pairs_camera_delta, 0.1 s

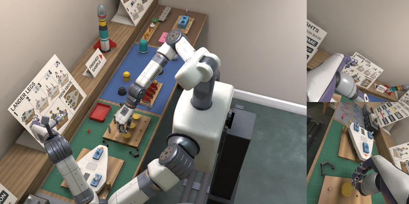R -143 144 1848, -1 69 72, -67 53 -52, 5, tips 15 36 124, 24 56 125, 6 57 125, -10 43 56, -22 42 51. L -384 55 1333, 13 -51 85, 97 -12 -22, 96, tips 15 12 123, 21 -106 124, 4 -106 125, -13 -107 122, -28 -104 102. Camera 2364, 1 -69 -72

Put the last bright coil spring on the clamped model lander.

R: position x=-40 y=+22 z=-37 rotation rx=-0.5 ry=+4.8 rz=+5.9 grip=-5 thumb thumb_x=+2 thumb_y=+11 thumb_z=-3 index index_x=-2 index_y=-7 index_z=-3 middle middle_x=+0 middle_y=-4 middle_z=-1 ring ring_x=+0 ring_y=+0 ring_z=+0 little little_x=+1 little_y=-1 little_z=+1 | L: position x=+1 y=+0 z=+0
